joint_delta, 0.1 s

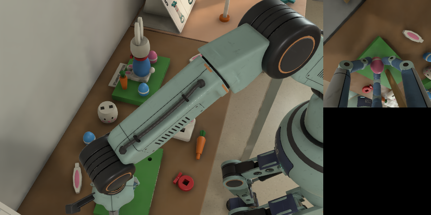R joints -25 33 77 -17 62 122, 529 198 65, 6 -17 -98, -1 -99 17, 27, tips 0 -22 146, 18 10 146, -19 11 146. Torso joints 180. Base. Camera 434 507 807, -3 -61 -79, -100 5 0

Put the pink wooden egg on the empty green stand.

R500503503499493502486t500513495i487491493m514491492 B500500500
